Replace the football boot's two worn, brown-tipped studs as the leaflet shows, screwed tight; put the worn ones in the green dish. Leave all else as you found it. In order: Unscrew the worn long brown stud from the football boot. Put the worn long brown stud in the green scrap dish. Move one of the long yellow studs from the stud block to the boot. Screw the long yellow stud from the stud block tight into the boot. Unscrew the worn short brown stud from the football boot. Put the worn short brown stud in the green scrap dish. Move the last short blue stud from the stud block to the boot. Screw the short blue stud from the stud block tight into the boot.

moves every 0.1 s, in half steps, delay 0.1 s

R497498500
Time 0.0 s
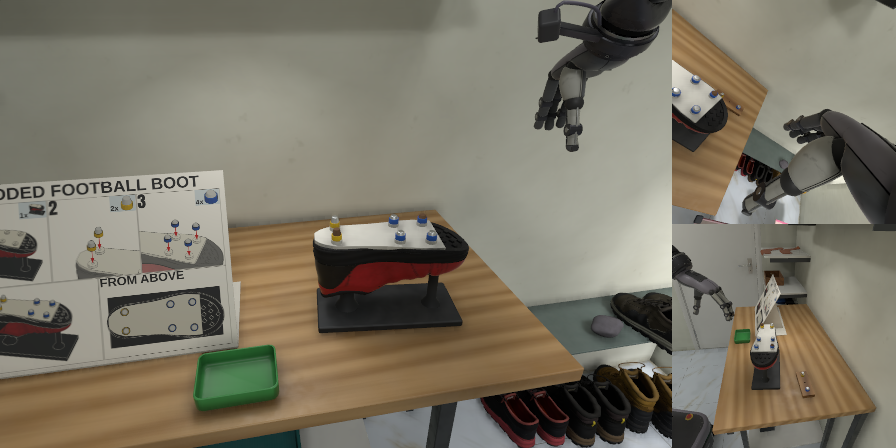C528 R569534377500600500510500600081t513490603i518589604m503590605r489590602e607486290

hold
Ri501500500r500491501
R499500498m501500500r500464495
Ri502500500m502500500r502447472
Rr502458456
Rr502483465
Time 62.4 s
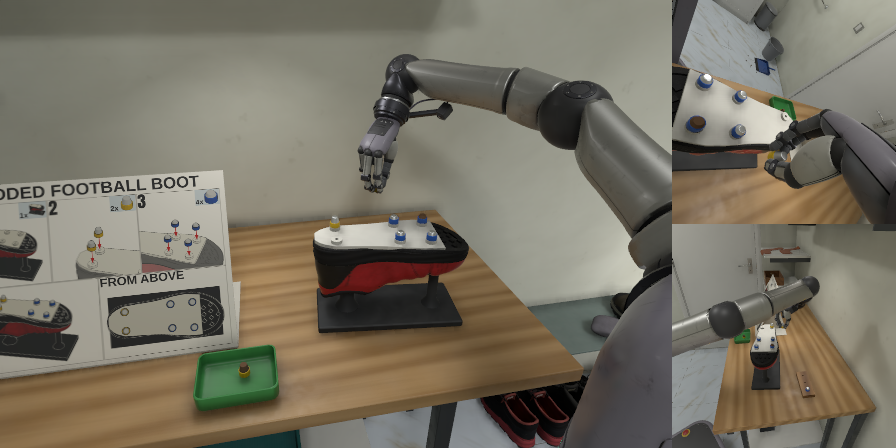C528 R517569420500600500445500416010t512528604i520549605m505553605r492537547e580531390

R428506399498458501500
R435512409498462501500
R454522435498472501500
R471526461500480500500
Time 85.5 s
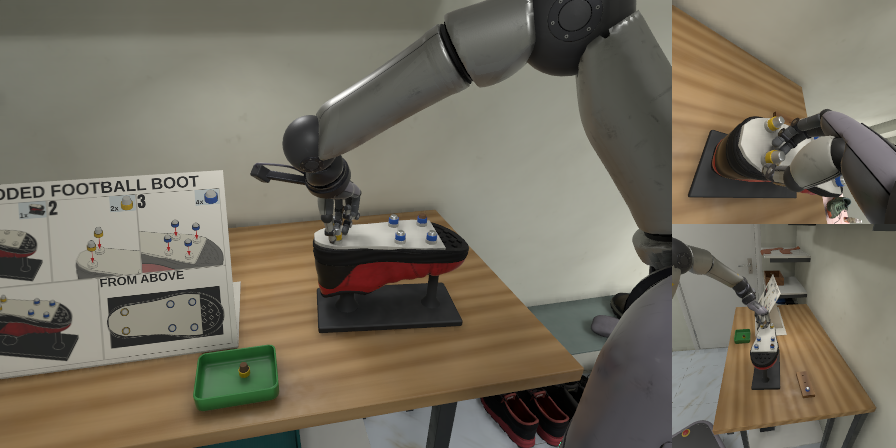C528 R500581398500600500535500594021t512523604i520556605m505557605r491535551e552502350

R501498494498368501500r500499504e606474546
R502498496500368500500t500499500
R502498496500368500500e617520590
R500500497501372502500
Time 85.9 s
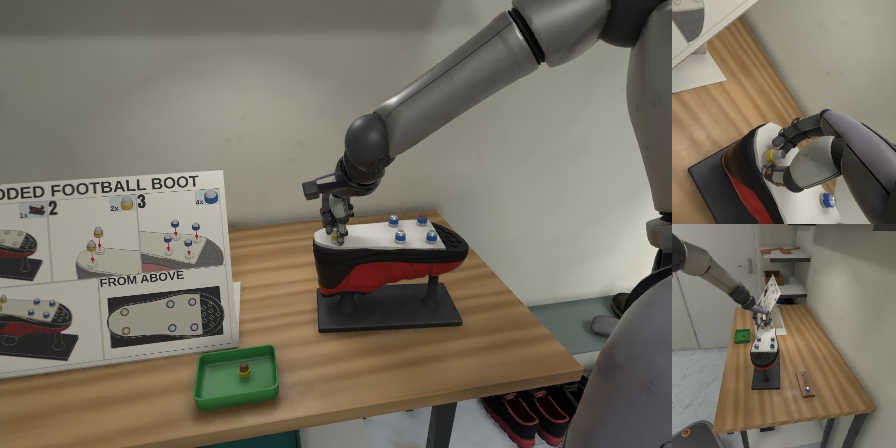C528 R500581397501600500455501589022t513522604i520556605m505557605r491534555e570496357

R499500498498380501500e617590627
R501500502498386501500
R502498503500390500500
R504498505500390500500
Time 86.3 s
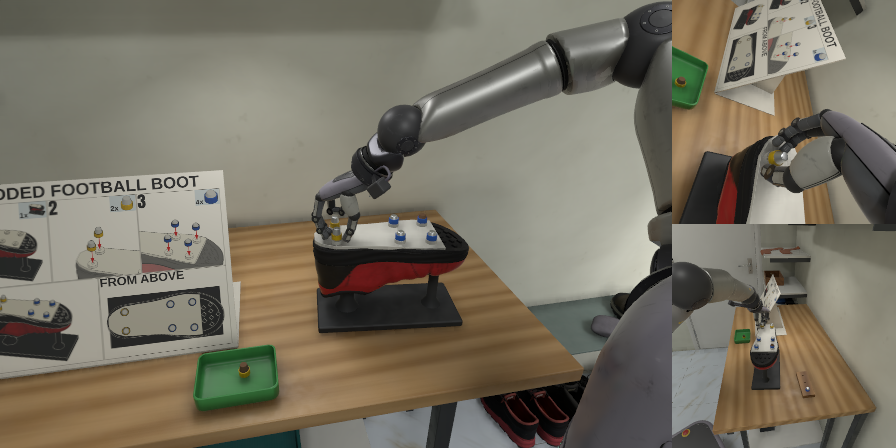C528 R500581397501600500406501535022t513522604i520556605m505557605r491534555e590509377

R501500502500384500500
R501500502498376501500
R500500500498370501500
R500498500498366501500
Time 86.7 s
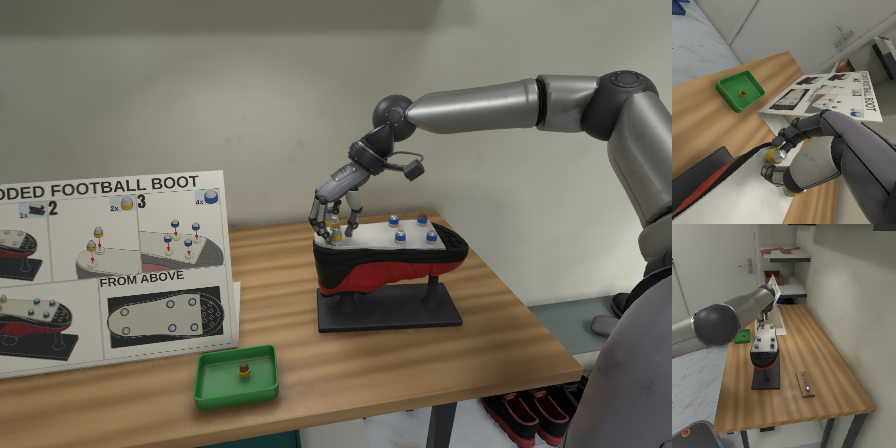C528 R501581398501600500407501464022t513522604i520556605m505557605r491534555e593528390

R499498498500366503500e396544507
R498498497498368501500
R499500496498398501500
R499500496500442500500
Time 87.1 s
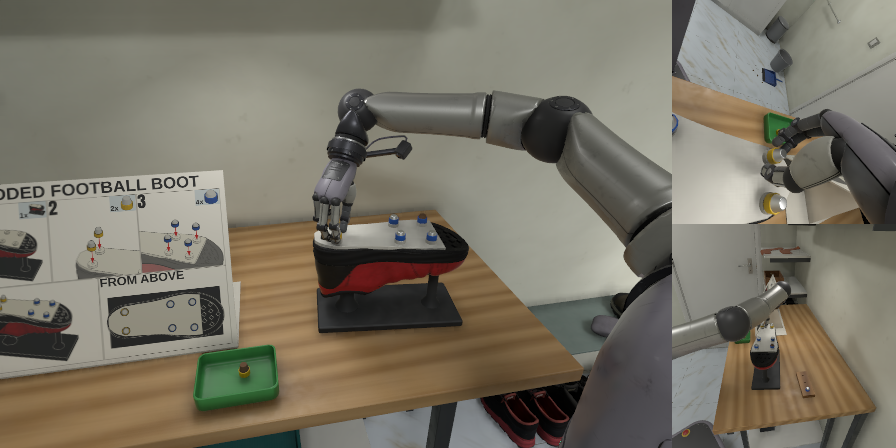C528 R500581398500600500461500408022t513522604i520556605m505557605r491534555e577537392

hold
hold
hold
hold
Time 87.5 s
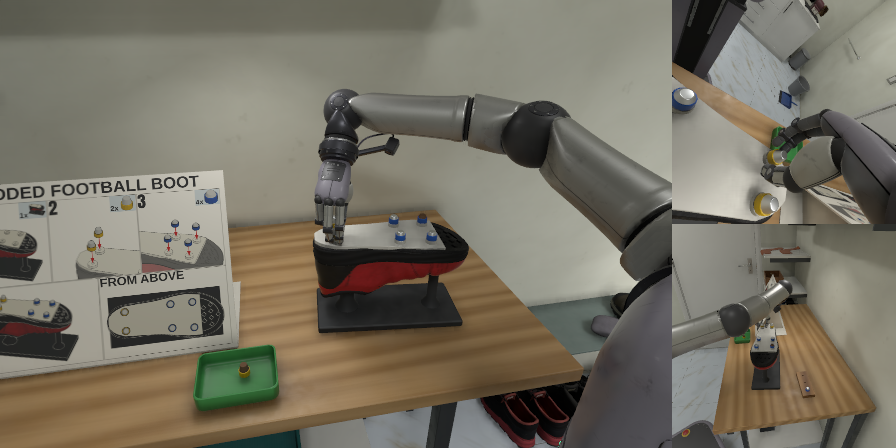C528 R501581398500600500477500403022t513522604i520556605m505557605r491534555e569538390

hold
hold
R498498497
hold
hold
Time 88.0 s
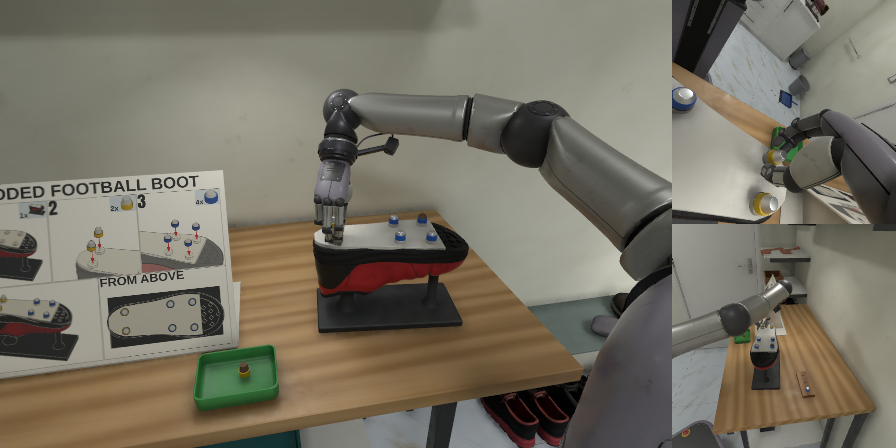C528 R500581398500600500477500403022t513522604i520556605m505557605r491534555e569538390

hold
Rt500501500m500499500
Rt500504500i500496500m500495500
hold
Rt500504500m500495500
Rt500503500i500496500m500496500
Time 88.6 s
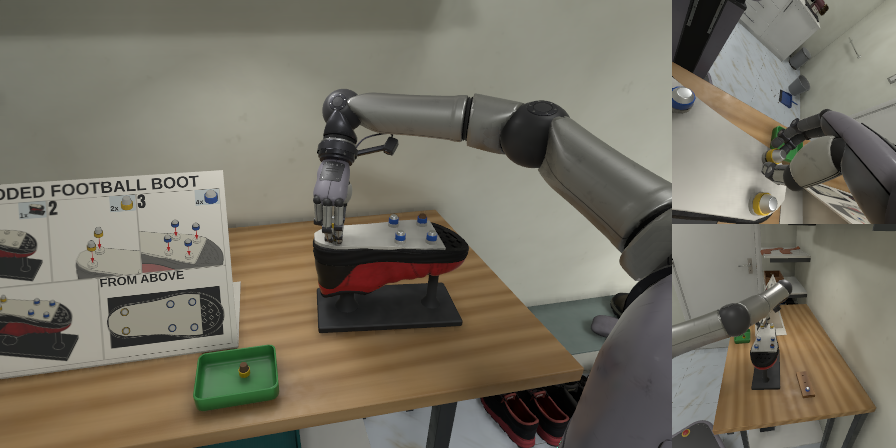C528 R500581398500600500476500403016t513525604i520554605m505553605r491534555e569538390

Rt500503500m500500499
Rt500501500i500501500m500498499
Rt500506498i499499499m500496498r500500499
Rt501509497i499497499m500494498r500500497
R500498497500512500500
R500498497500530500500i500496499m499494498r500500498
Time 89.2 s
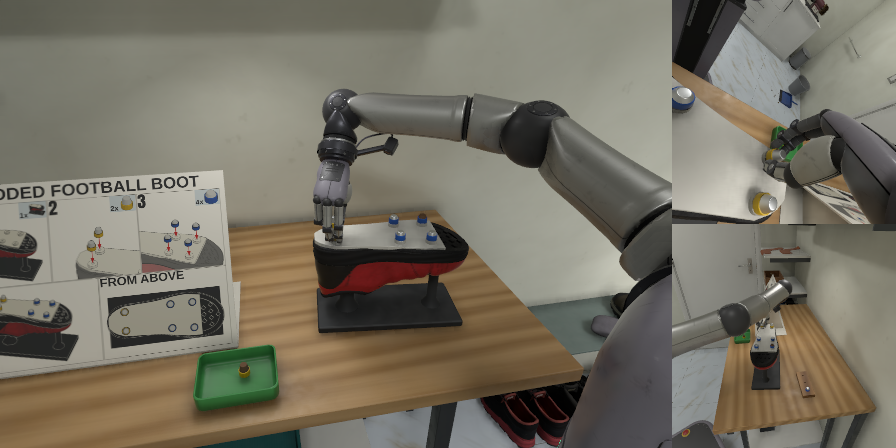C528 R500581398500600500476500403012t513527604i519552605m506552605r491534554e569538390

R500498497500562500500r500500498
R500498497500592500500r500500498
R502498496500612500500t500509498r500500498e602478507
R502498496500620500500t501510497i499495499m500494498r500501498
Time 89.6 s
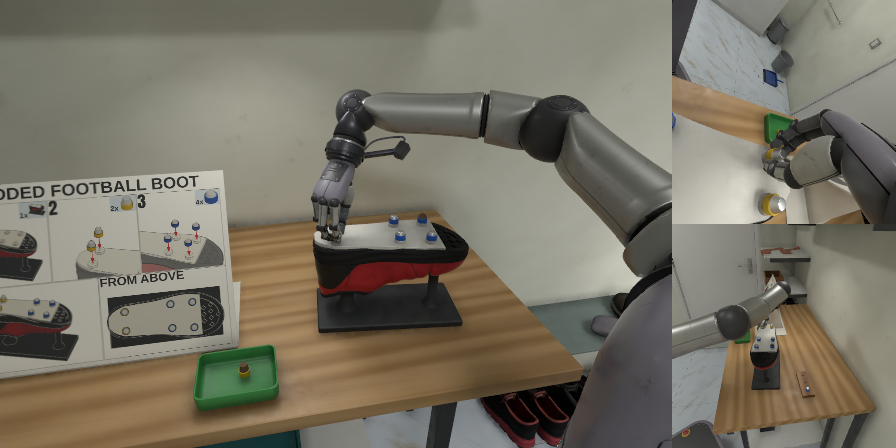C528 R500581398501600500447501415011t513528604i520551605m505551605r491534551e578536392

R499498496501622502500t501512496i499495498m500493497r500501498
R499498496501622502500r500501498
R499498496500618503500r500501498e537424463
R498498494500614503500
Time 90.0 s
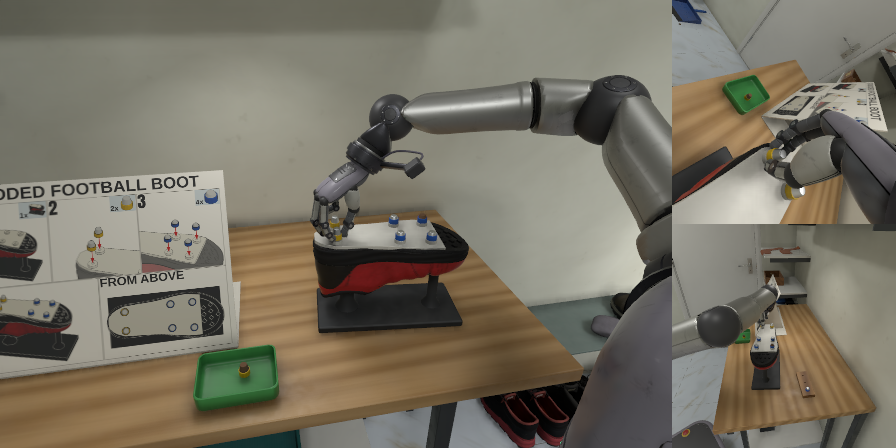C528 R500581398501600501403501474011t512528604i520551605m505551605r491535549e593528389

R496498495500612503500r500501499e464374417
R496498495500612500500
R498498497500614500500
R499498498500618500500e388408366
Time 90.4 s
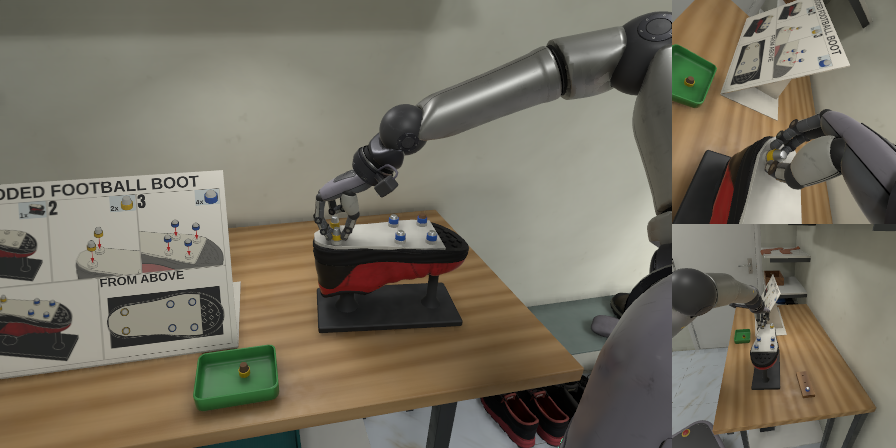C528 R500581397500600499409501542011t511528604i520550604m505552605r491536547e589508377

R499498498503620500500t505512496m500492497
R497498500503622500500
R497498500502624499500e395500426
R497498500502624499500
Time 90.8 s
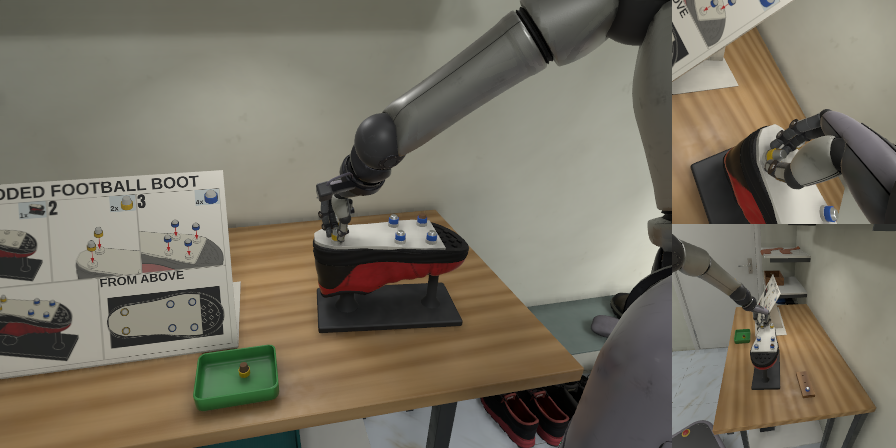C528 R500581397500600499460501592011t512528604i520550604m505551605r491536547e569496355

R497498500502624499500e409534471
R496498498502622499500
R496498498500622500500
R496498498499622498500e424564512
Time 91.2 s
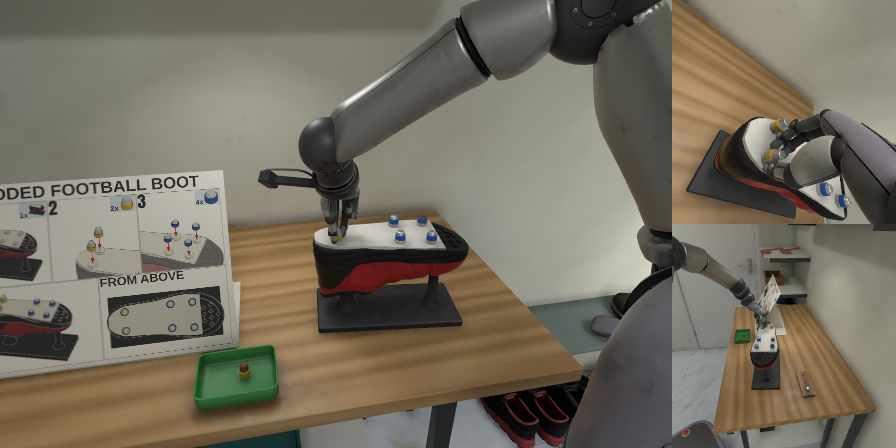C528 R500581398499600500534500594011t513527604i520550604m505550605r491536547e553500348

R499498498499622498500
R499500498499622498500
R499500498499606498500
R499498498497568500500
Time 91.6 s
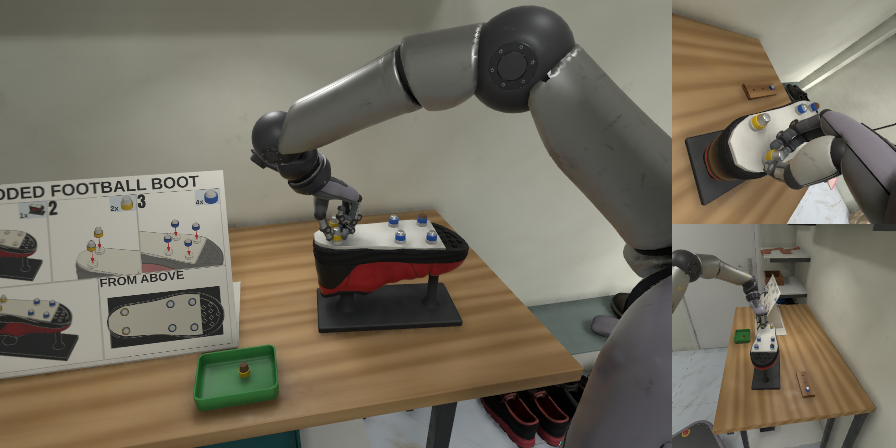C528 R500581398500600501589500545011t512527604i520550604m505550605r491536547e541512351

R499498498
hold
hold
R500498500500500500500
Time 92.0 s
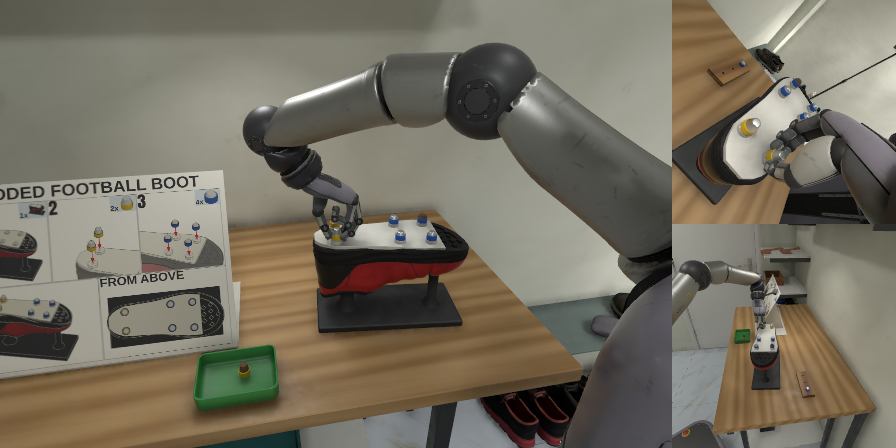C528 R500581398500600500599500517011t512527604i520550604m505550605r491536547e537518354

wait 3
Rm500494497
R499498498497496500500t501506499i499498500m500497499
R499498498497488500500t500499500i500501500m500501500
R498498497497472500500t500498500i500502500m500501500
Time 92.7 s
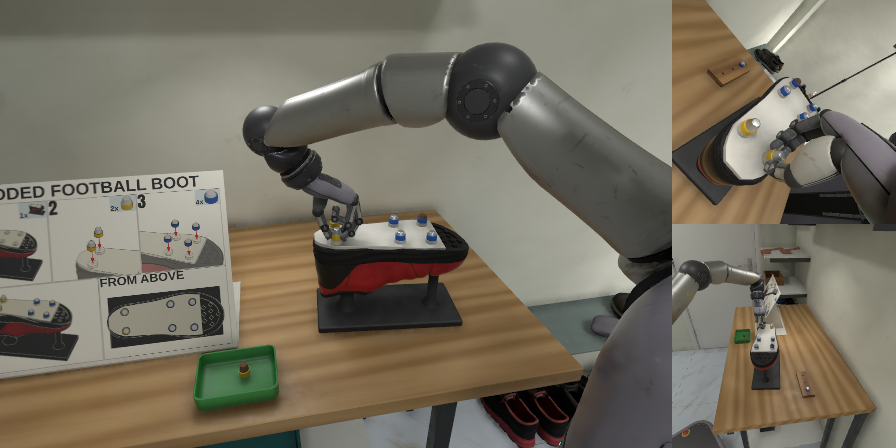C528 R500581398500600501599500517011t512527604i520550604m505551605r491536547e537518354

R498500497500454500500t500497500i500503500m500503500
R498500494500422500500
R499500496500394500500i500501500e547432465
R501498494500376500500m500501500
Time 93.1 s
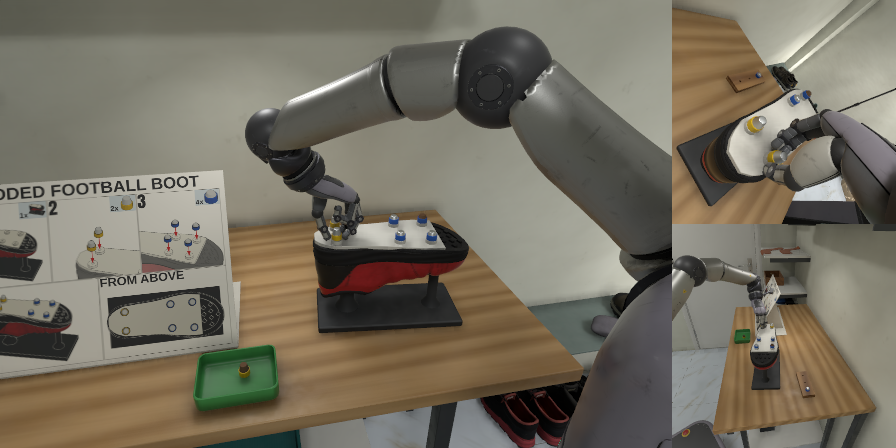C528 R499581398500600500591500542017t512524604i520553605m505554606r491536547e539513351

R501496494500368500500t501499500i500501500m500503500r500499502
R501498494500368500500i500502500r500499504e585436494
R501498494500368500500r500499504
R501500494500368500500i500502501r500499505
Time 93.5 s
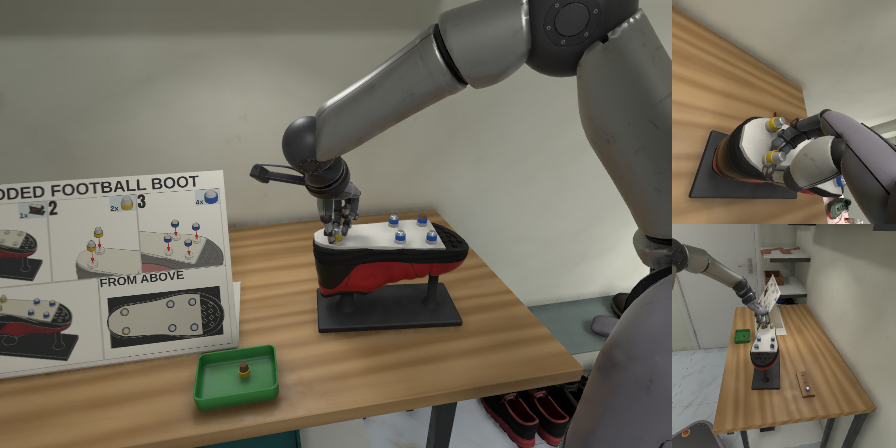C528 R500581398500600500525500597020t512523604i520555604m505557606r491535550e556498347

R502498496500368500500r500499504e603478555
R501498494500368500500t500499500r500499503
R500500497498368501500
R500500497498376501500m501500500r500500501
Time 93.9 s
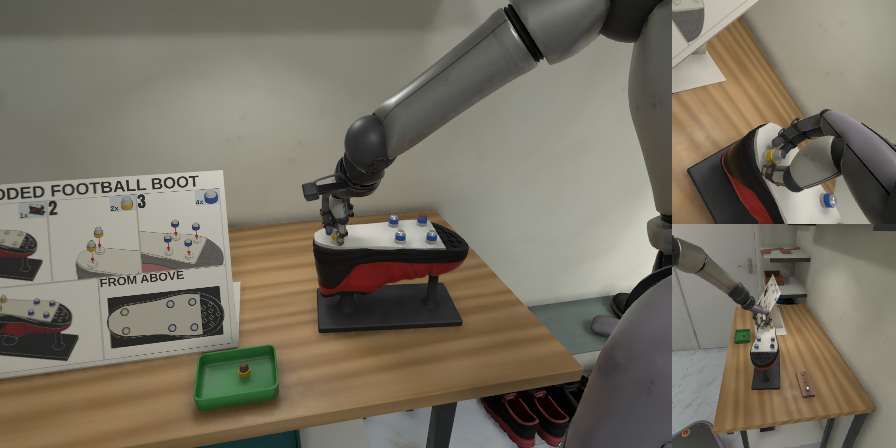C528 R500581397501600500455500589022t513523604i520556605m505557606r491534554e570495355

R500500500498384501500e621606647
R500500503500388500500
R502498506500390500500
R504498505500388500500
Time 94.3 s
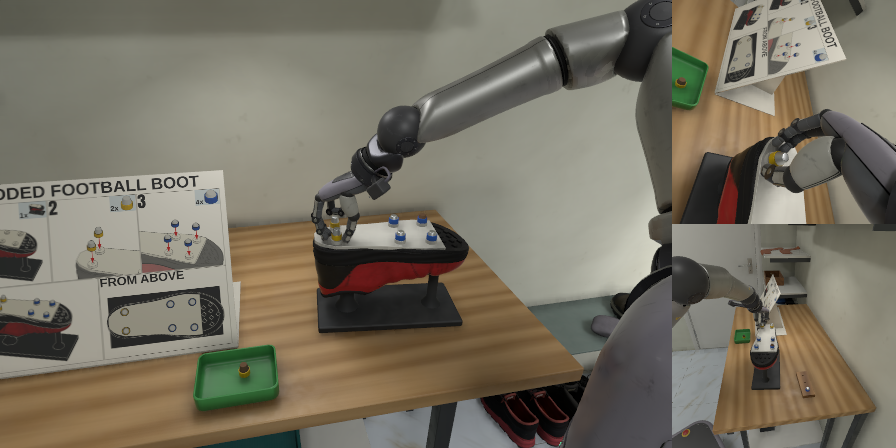C528 R500581397501600500406501535022t512522604i520556605m506557606r491534555e590510378

R504498502500380500500
R501498502498372501500
R500500500498368501500
R499500498498366501500e408554514
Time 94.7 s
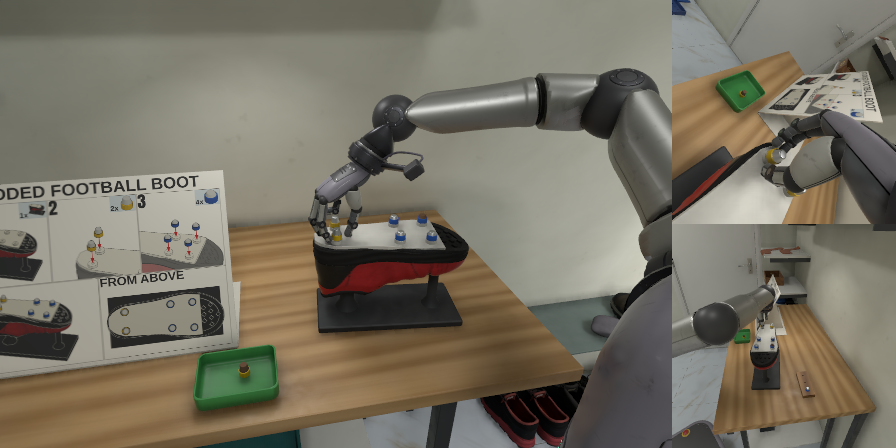C528 R500581398502600501407502464022t512522604i520556605m506557606r491534555e592529390

R498500497500366503500
R498498497498380501500
R499498496498422501500
R499498496500462500500
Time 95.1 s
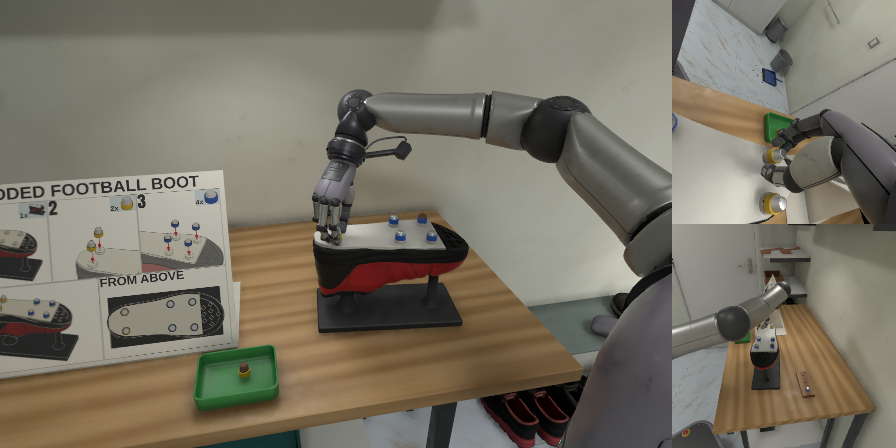C528 R500581398500600500461500408022t512522604i520556605m506557606r491534555e574537391

hold
hold
hold
Rt500504501i500494500m500494500
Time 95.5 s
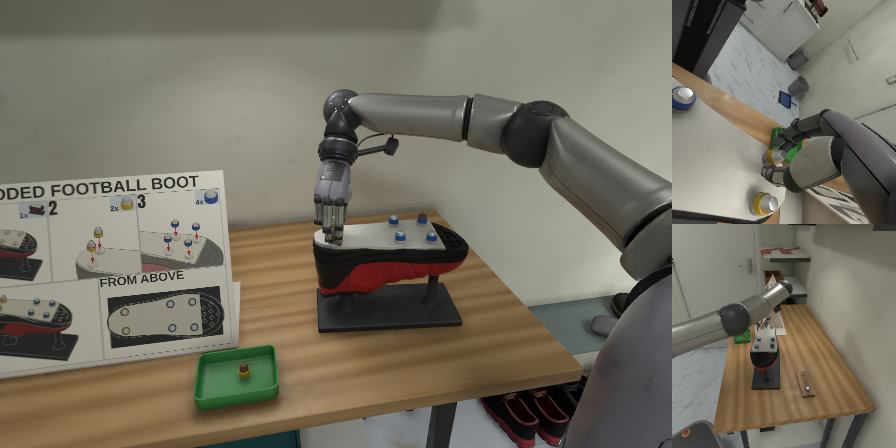C528 R500581398499600499477499403022t512522604i520556605m506557606r491534555e569538390

hold
Rt500505500i500494500m500494500
Rt500502499i500498499m500498499
Rt501506498i500497499m499497498
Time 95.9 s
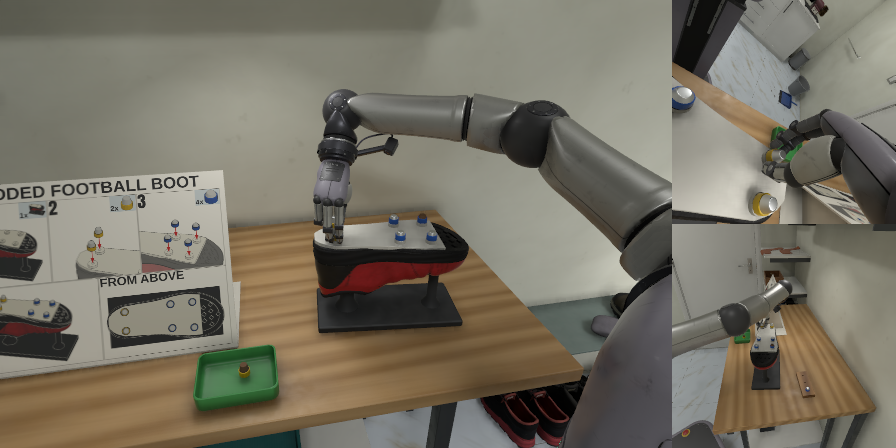C528 R500581398500600500477500403014t513526605i520551606m506552606r491534555e569538390

Rt501511496i499495498m499494497r500500497
Rt501514496i499493498m499493497
hold
R500498497500506500500m500493497r500500498
R500498497500522500500i498493497r500500498
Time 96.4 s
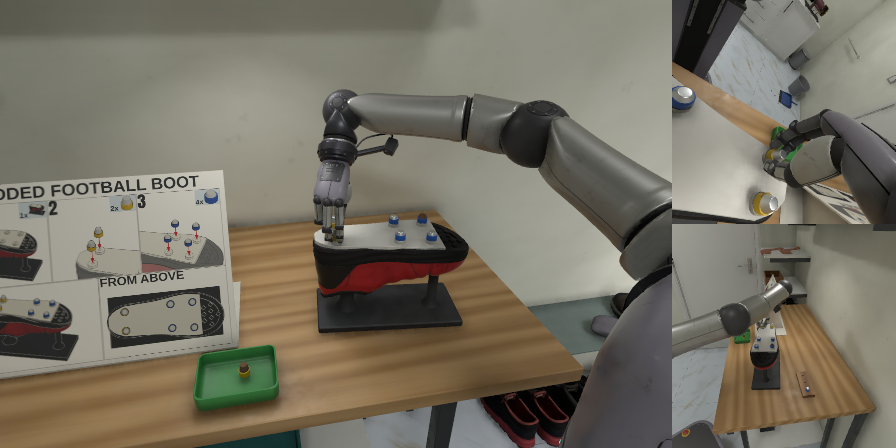C528 R500581398500600500477500403011t513528604i520550605m505551605r491534552e569538390

R500498497502544499500r500500498
R500498497502576499500r500501498
R500498497500602500500
R500498497501616502500i499493498r500501498e604474503
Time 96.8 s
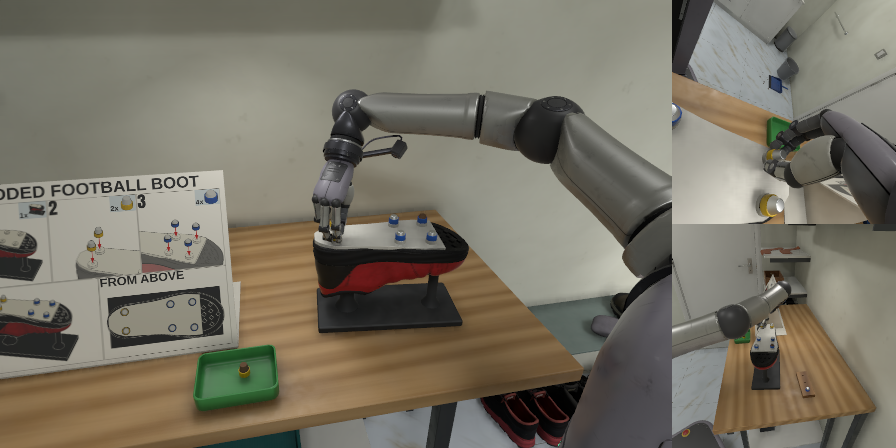C528 R500581398501600500454501411011t512528604i520550605m505551605r491534550e576536391

R500498497501622502500
R499498496500622503500
R498498497500622503500r500501498
R498498497500618503500
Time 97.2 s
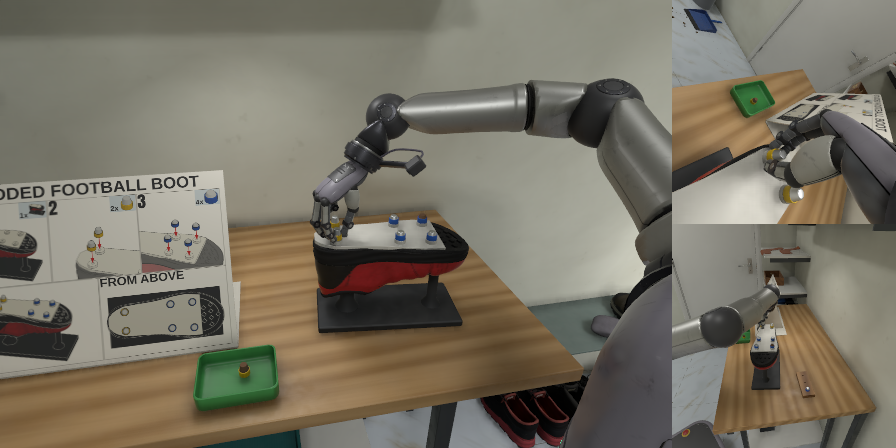C528 R500581398501600501406501465011t512528604i520550605m505552605r491535548e592530390

R496498495498614501500
R496498495498612501500
R498498497500612500500
R499498498500614500500
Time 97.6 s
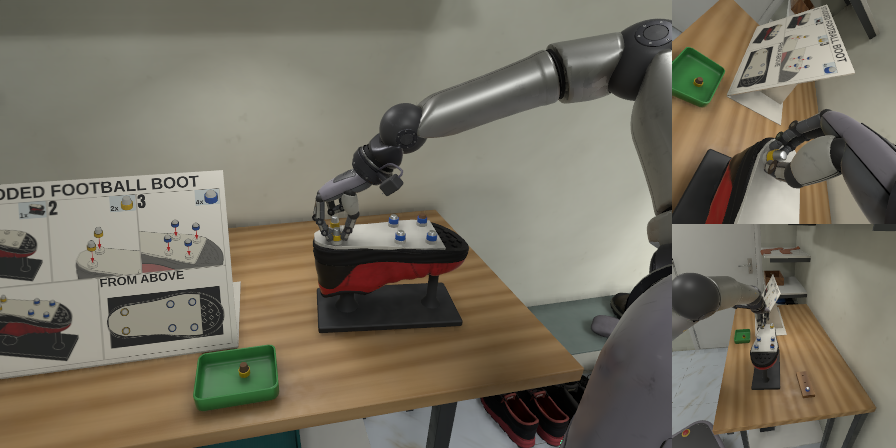C528 R500581397501600499406501534010t511527604i520549605m505551605r491536546e590510379

R500498500503618500500t504513496i499495498e380428362
R500498500503622500500
R500498500503624500500
R497498500502624499500t503511496
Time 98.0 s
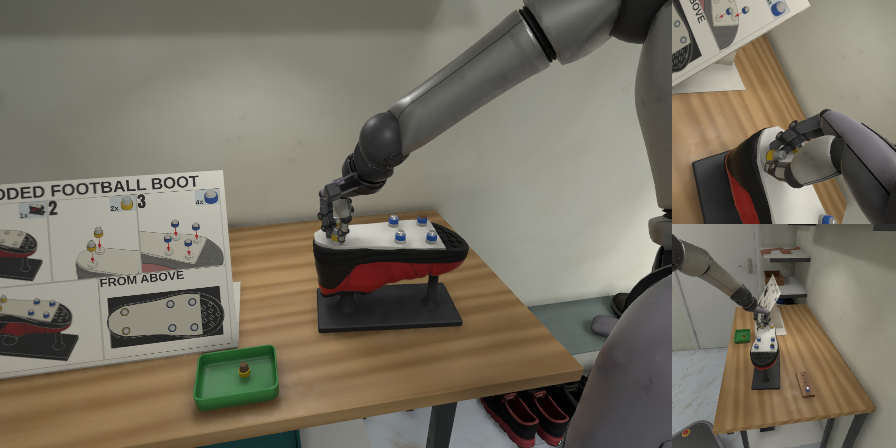C528 R500581397500600499451501587011t512528604i520550605m505551605r491536546e570495355

R497498500500624500500t502513496e409530461
R499498498500622500500t502514495
R499498498500622500500
R499498498500622500500e427560512
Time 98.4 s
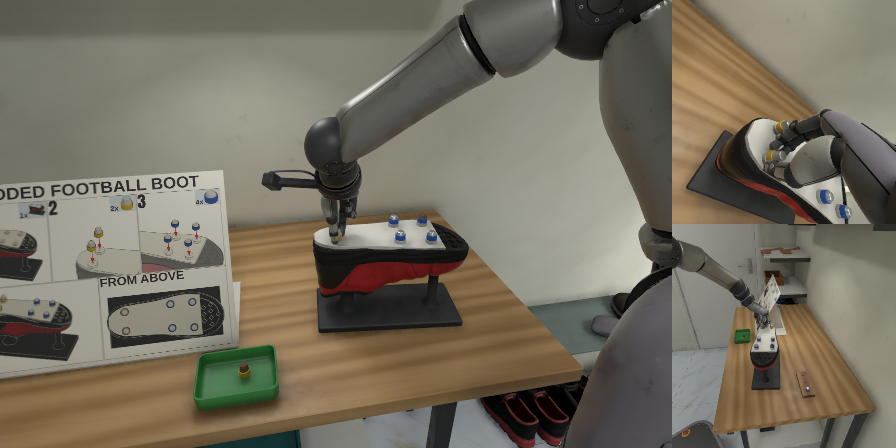C528 R500581398500600500526500597011t512527604i520549605m505551605r491536546e553499346

R499498498500622500500e438568534
R499498498500620500500
R500498500499618498500
R500498497499586498500
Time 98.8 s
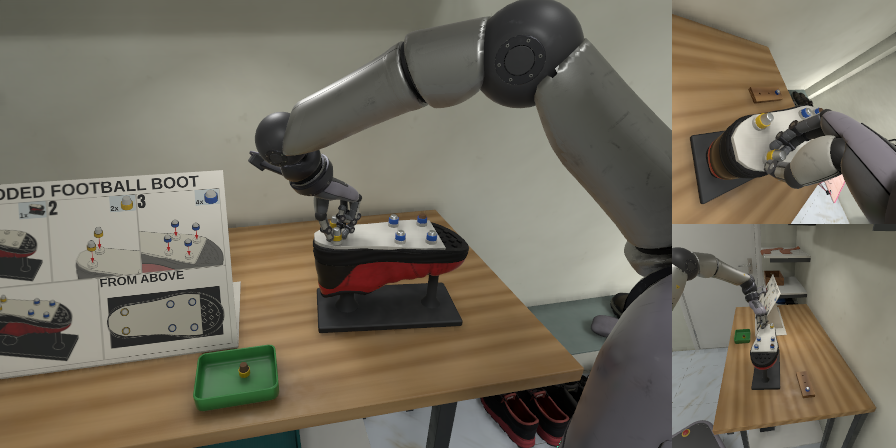C528 R500581398499600500585500553010t512528604i520549605m505551605r491536546e541510350

R500498497499546498500
R500498497500516500500
hold
Rt502508498i499495499m500494498
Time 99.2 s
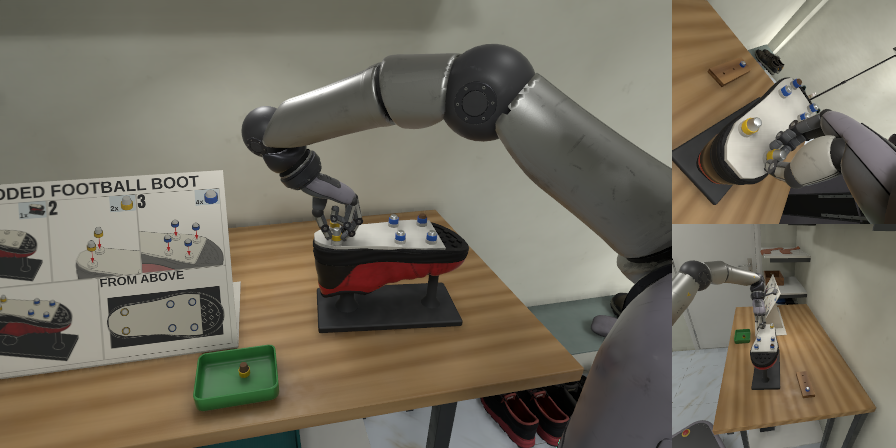C528 R500581398500600500599500517010t512528604i520550605m505552605r491536546e537518354

Rt502507498i499496499m500495498
R500498497498496501500t501503499i499498499m500498499
R500498497500492500500t500500499i500500499m500501500
R500498497500478500500t500499500i500502500m500502500
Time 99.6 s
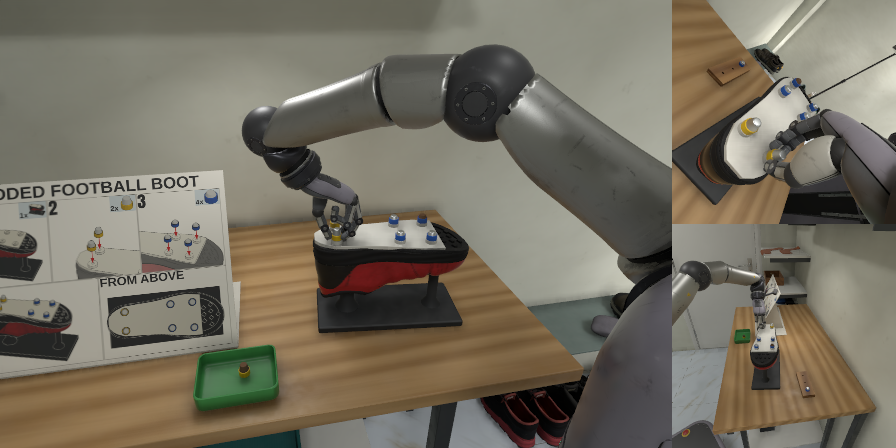C528 R500581398500600500599500517012t512527604i520550605m505552605r491536546e537518354

R500498497500460500500t500498500i500503500m500503500e516472488
R500496497500428500500t500497500i500504500m500504500
R500498497500398500500
R500498497500378500500t500498500i500502500r500499504e561426468
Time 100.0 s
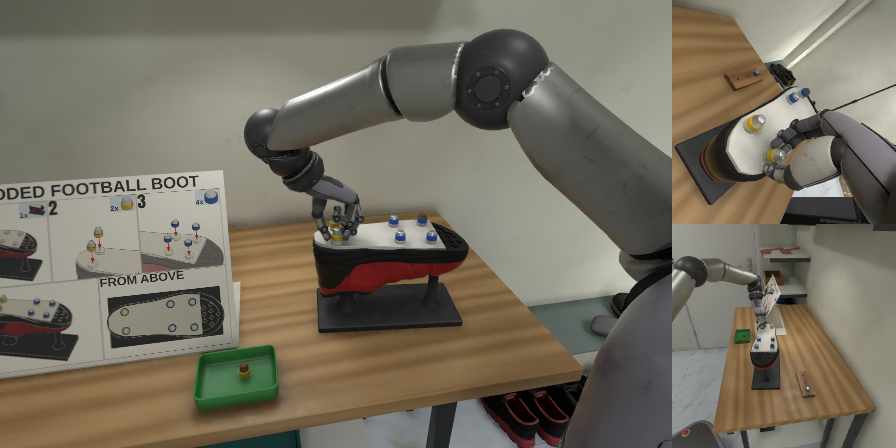C528 R499581398500600500592500539017t512525604i520554605m505555605r491536546e539513352

R501498494500370500500t500498500i500501500
R502496496500368500500i500501500r500499504e585434494
R502498496500368500500r500499504
R499498496498368501500r500499504
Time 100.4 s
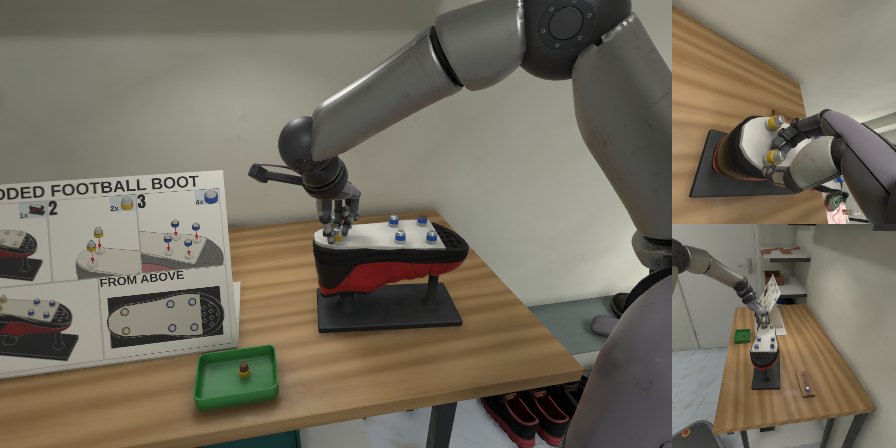C528 R500581398501600500538500592022t512523604i520556605m505557606r491535550e551501347

R499500496498368501500r500499504e603474548
R499498496498368501500
R502500496500368503500
R500498497500374503500e625556629
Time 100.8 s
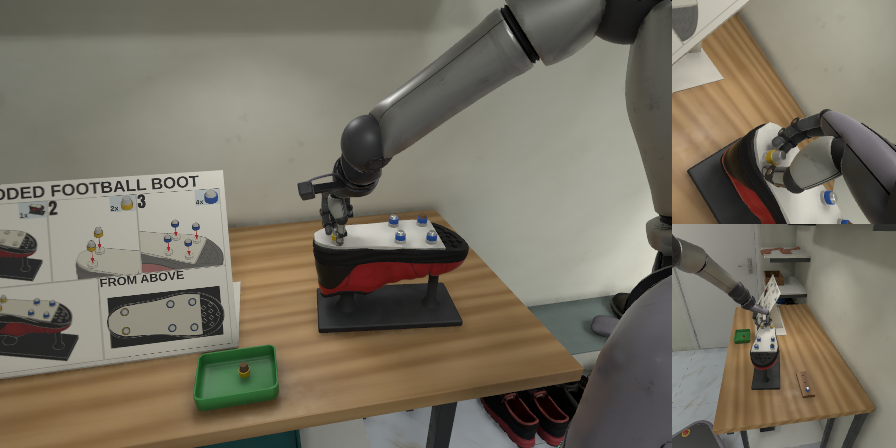C528 R500581397501600499458501591022t512522604i520556605m505557606r491534555e569495354

R502500499501382502500e623598645
R501500502500388500500
R502500506500390500500
R504498505500390500500
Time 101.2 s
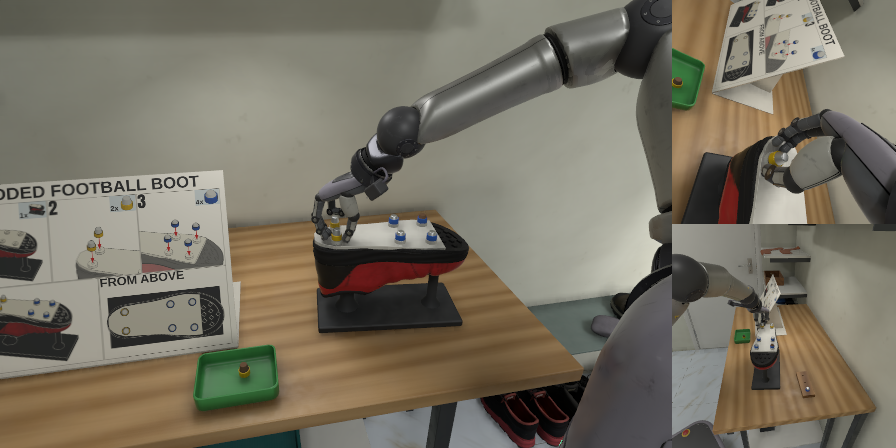C528 R500581397501600500407501538022t512522604i520556605m505557606r491534555e590509378

R502498503498382501500
R501498502498374501500
R500500500498368501500
R499500498500366503500e408554516
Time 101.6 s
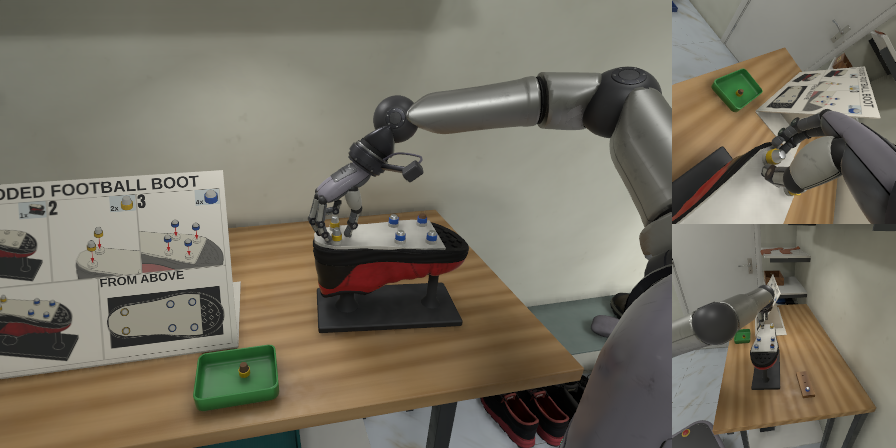C528 R500581398501600500405501468022t512522604i520556605m505557606r491534555e592529390

R498498497500366503500
R498498497498374501500
R499498496500412500500
R499498496500454500500
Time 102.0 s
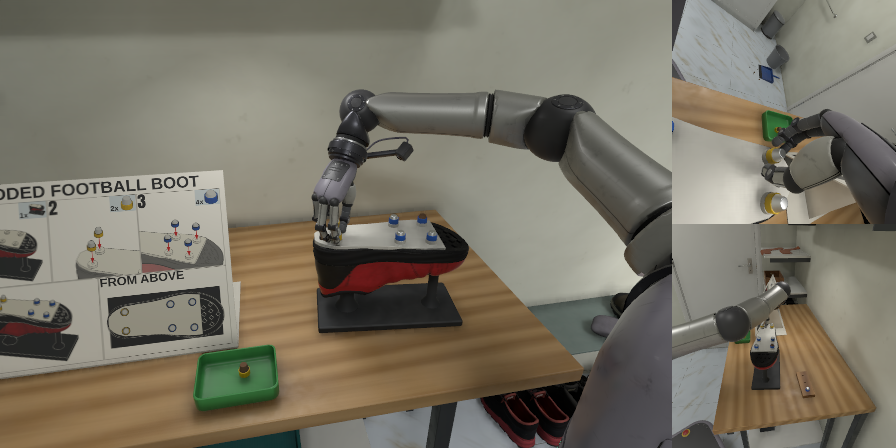C528 R500581398500600500465499406022t512522604i520556605m505557606r491534555e571538391

hold
hold
hold
Rt501503501i500497501m500495500
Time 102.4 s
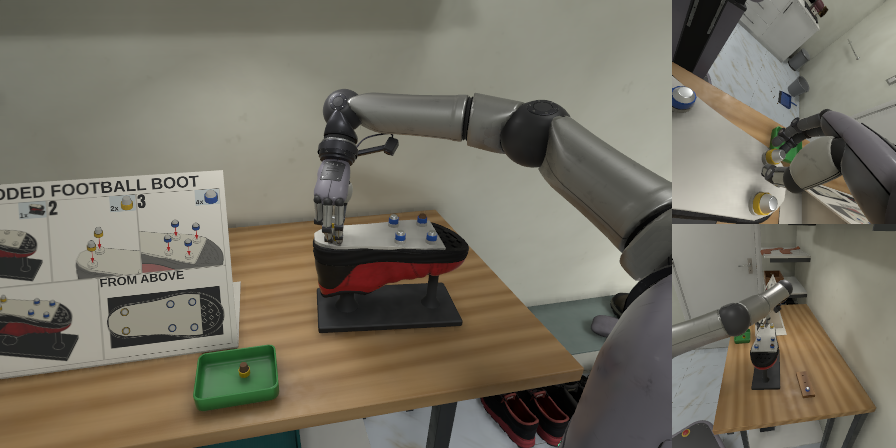C528 R500581398499600499477499403022t512522604i520556605m505557606r491534555e569538390

Ri500496501m500494500
Rt500504500i500495500m500494500
Rt500505500i500494500m500495500
Rt500502499i499497499m500498499
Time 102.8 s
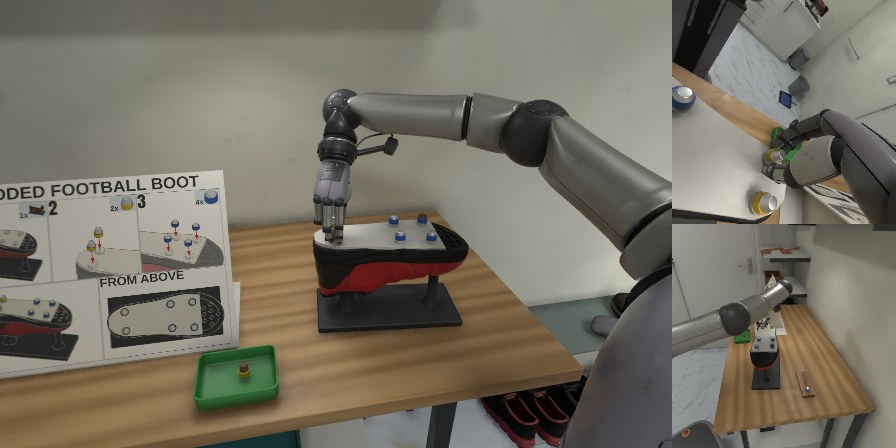C528 R500581398500600500477500403014t513526605i520552606m505552606r491534555e569538390

Rt501506498i499496498m500497498r500500499
Rt501510497i499495498m500495497r500500497
hold
R500498497500504500500r500500498
R500498497500518500500r500500498
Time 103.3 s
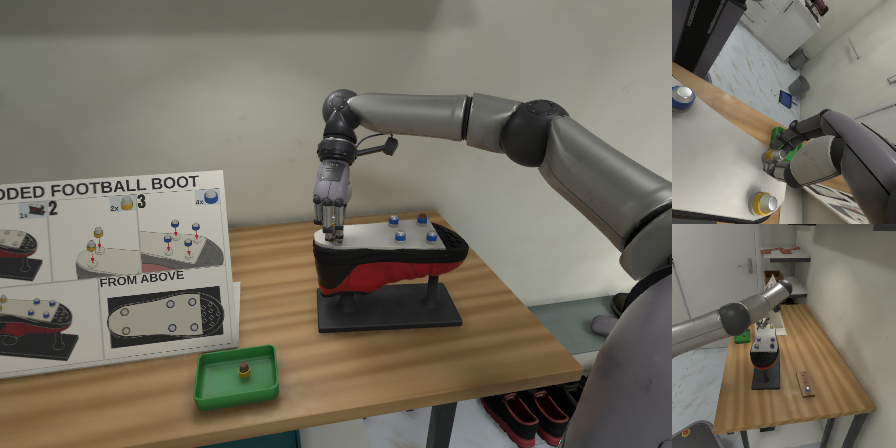C528 R500581398500600500477500403011t513528604i520551605m506551605r491534553e569538390

R500498497502538499500r500500498
R500498497502570499500m499495498r500500498
R500500497500598500500e596484511
R500498497500614500500t501510497i499494498m499494498r500501498
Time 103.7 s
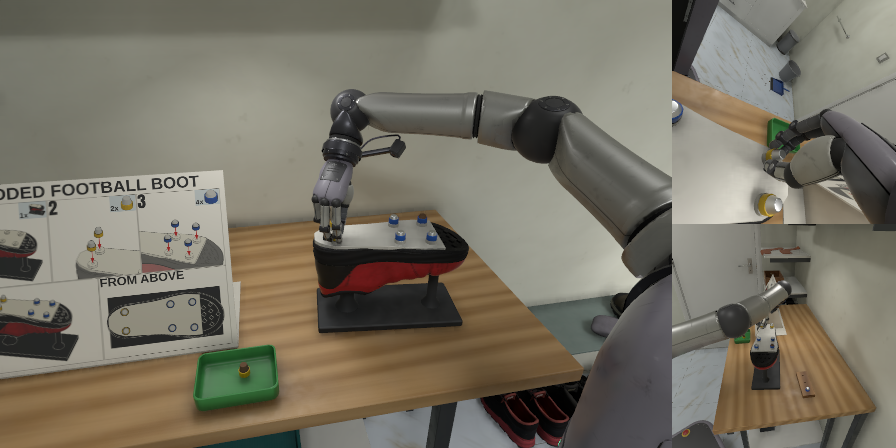C528 R500581398501600500457501410011t512528604i520550605m506551605r491534551e575536391

R500498497498620501500t501511497r500501498
R500498497500622503500t502512496i498493497m500493497r500501498
R499498496500622503500r500501498e559436472
R498498494501618502500
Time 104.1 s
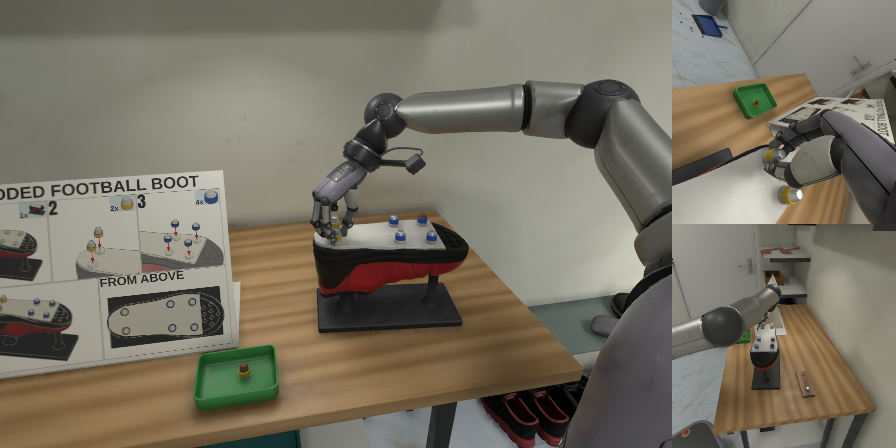C528 R500581398501600500408501461010t512528604i520550605m505551605r491535548e591530391

R496500495500614500500r500501499
R496498495500612500500
R498498497501612502500
R499498498501614502500
